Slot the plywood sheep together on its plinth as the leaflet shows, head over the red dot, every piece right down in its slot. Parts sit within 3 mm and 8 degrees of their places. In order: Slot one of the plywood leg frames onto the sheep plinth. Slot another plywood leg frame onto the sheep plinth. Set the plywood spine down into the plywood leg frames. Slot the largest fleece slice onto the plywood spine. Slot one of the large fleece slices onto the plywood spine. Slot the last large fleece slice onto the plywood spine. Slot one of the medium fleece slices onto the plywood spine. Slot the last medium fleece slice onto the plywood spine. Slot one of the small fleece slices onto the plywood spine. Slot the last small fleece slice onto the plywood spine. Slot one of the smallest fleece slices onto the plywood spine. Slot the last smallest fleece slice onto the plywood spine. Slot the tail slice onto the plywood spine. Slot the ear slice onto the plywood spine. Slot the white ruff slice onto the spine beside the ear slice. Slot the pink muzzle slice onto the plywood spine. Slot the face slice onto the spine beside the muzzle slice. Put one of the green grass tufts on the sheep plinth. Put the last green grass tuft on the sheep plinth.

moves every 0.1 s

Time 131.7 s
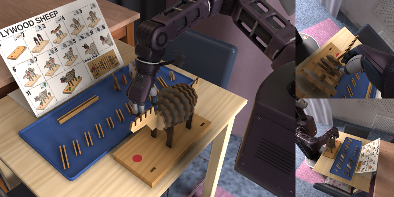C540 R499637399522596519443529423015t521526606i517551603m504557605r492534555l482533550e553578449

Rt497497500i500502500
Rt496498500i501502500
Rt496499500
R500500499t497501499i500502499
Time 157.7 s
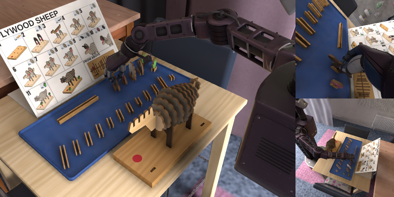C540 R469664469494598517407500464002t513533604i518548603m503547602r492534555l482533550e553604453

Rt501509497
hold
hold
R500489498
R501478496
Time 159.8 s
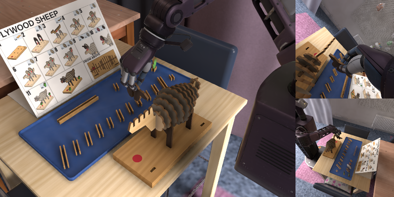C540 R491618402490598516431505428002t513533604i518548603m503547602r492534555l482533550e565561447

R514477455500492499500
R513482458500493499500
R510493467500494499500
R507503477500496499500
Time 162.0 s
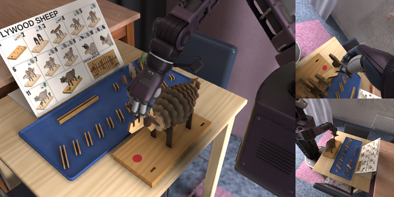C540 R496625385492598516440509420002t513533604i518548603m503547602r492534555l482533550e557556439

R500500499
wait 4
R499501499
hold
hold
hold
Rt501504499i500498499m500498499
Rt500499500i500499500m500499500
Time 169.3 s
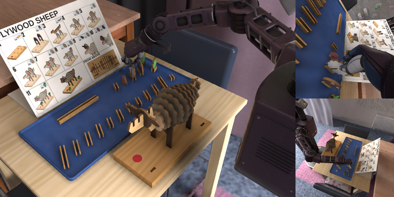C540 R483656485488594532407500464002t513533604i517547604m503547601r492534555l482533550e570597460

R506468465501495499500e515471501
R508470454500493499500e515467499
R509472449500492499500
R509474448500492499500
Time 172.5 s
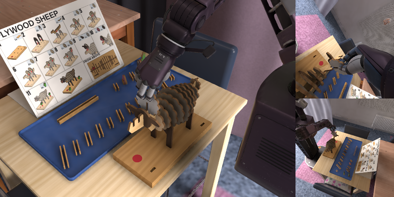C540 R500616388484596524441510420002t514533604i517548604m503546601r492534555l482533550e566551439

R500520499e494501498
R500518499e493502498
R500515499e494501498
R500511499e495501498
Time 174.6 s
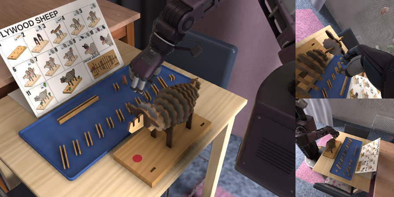C540 R495624408486597522432507427016t513524604i520554605m505553605r492534555l482533550e569559447

R486521549499509501500
R485521549499509501500e504523513
R485521550499509500500e502524512
R486520550498508500500e501524511
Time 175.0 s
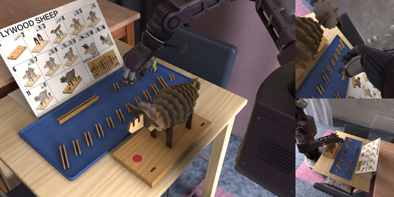C540 R489633429489597521423505436017t513524604i520554605m505554605r492534555l482533550e571570453

R486520550498508501500
R486520549499509501500
R486520548499509501500
R485520549499509500500
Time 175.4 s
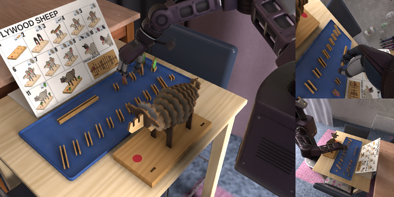C540 R483642450491598519416502446017t513524604i520554605m505554605r492534555l482533550e570581457

R485520549499509501500
R485520549499509501500e484527500
R485520549498509501500e480525496
R485521547498508501500
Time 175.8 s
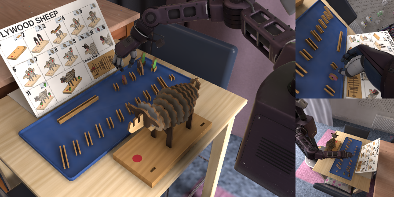C540 R477651471493598517410501457017t513524604i520554605m505554605r492534555l482533550e563592457

R486523543499508501500
R490524532500506500500
R494522519500504500500
R496512507
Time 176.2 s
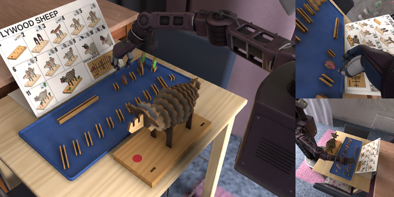C540 R474661483494599515407500463017t513524604i520554605m505554605r492534555l482533550e553604452

R498503501
R499499499
hold
hold
R500508498
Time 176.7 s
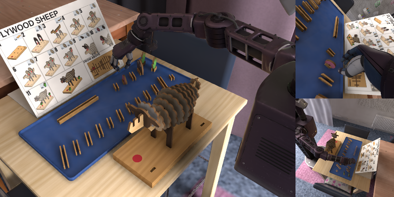C540 R473661484494599516407500464017t513524604i520554605m505554605r492534555l482533550e551606452

R500516498501500500500
R500520498
R500517499
R501510499
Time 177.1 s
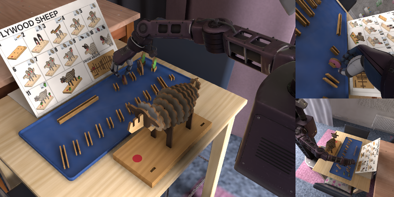C540 R473668483494598516407500464017t513524604i520554605m505554605r492534555l482533550e550610450

R500503499
hold
hold
hold
Rt504504500i499496499m499503500
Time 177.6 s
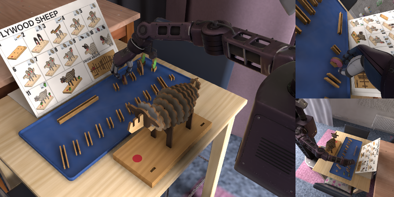C540 R473669483494598517407500464017t513524604i520554605m505554605r492534555l482533550e550611450

Rt504505500i499495499
Rt504505500
Rt503506499i499495498m499501500
Rt502507499i499495498m499500500
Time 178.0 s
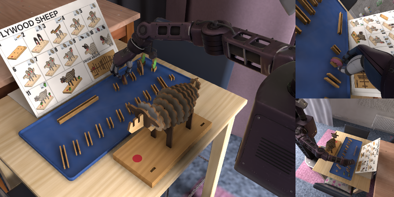C540 R473669483494598517407500464009t517530604i518548603m504557605r492534555l482533550e550611450

Rt502507498
Rt501507498i499496498
Rt502508497i500495498
Rt502509497
hold
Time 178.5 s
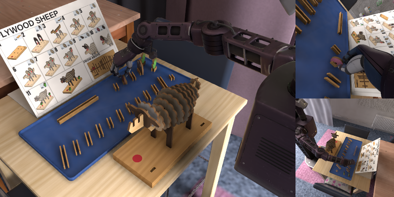C540 R473669484494598517407500464007t518533604i518547603m503557605r492534555l482533550e550611450

hold
R500488498
R500476495
R502468482500498500500e519471513
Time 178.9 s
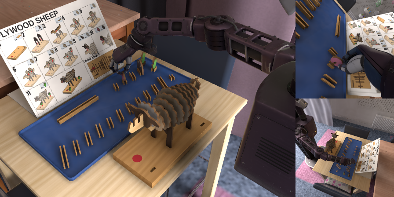C540 R473663482493598517407500463006t519533604i519548603m503557605r492534555l482533550e551608452

R504468467500496500500
R506470457500494500500
R507472451500493500500
R507474450499493500500
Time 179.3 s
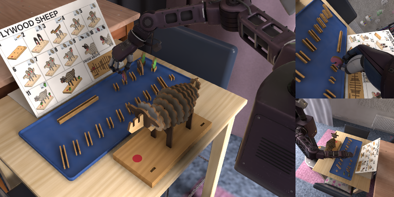C540 R476651465492598517410500456006t519533604i519548603m503557605r492534555l482533550e561594456

R506474449499493500500e511470500
R506474449499493500500
R506474449500493499500
R505474449500493499500
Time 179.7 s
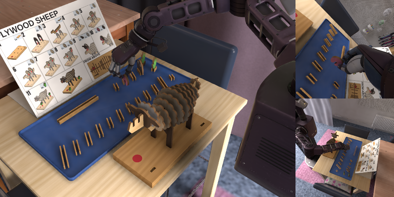C540 R478641444490598516415500447006t519533604i519548603m503557605r492534555l482533550e565582456

R505474449500493500500
R505474450499493500500e498474490
R506474450499493499500
R506473449500493499500
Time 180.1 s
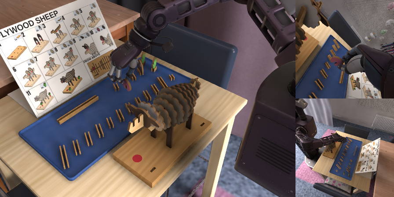C540 R480630423489598515421500439006t519533604i519548603m503557605r492534555l482533550e564571452

R506474450500493500500
R505474451499493500500
R505475451499493500500e492478483
R506474450500493500500e491476480
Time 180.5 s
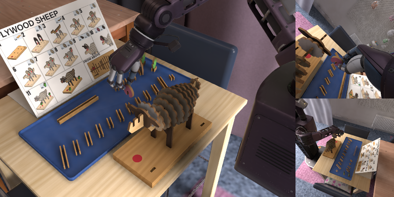C540 R483619403488598513427500432006t519533604i519548603m503557605r492534555l482533550e561561445

R506476449500493500500e490478479
R506485450500493500500e488483479
R505496454499494500500e486487479
R503510469499496500500
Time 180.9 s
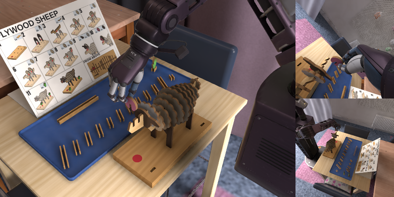C540 R485615384487598512433500425006t519533604i519548603m503557605r492534555l482533550e557553436

R501518484
R501515495500499500500
hold
hold
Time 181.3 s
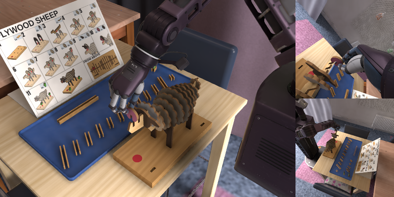C540 R485619382486598512434500424006t519533604i519548603m503557605r492534555l482533550e554553434

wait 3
R499501499
hold
hold
R500500500
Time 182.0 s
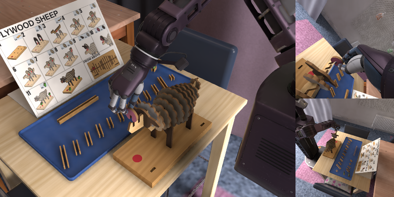C540 R485620382486598512434500424006t519533604i519548603m503557605r492534555l482533550e553553434

hold
hold
R501500499499499501500
R502502500497498501500
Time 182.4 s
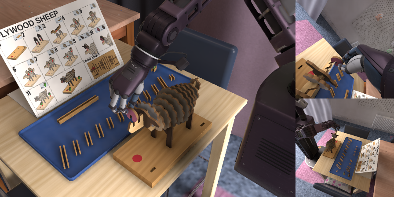C540 R485620382485598511435499424006t519533604i519548603m503557605r492534555l482533550e554554435

R502506500498498501500
R501510500
R500515499
R500519499e493500496
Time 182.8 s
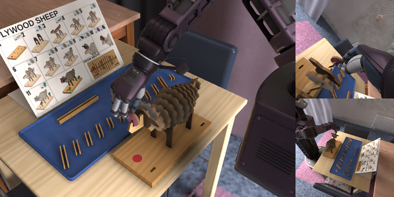C540 R485625382485598509436497423006t519533604i519548603m503557605r492534555l482533550e553556436

R500517499e494499495
R500513499e495499496
R500507499e497500498
Re499500499
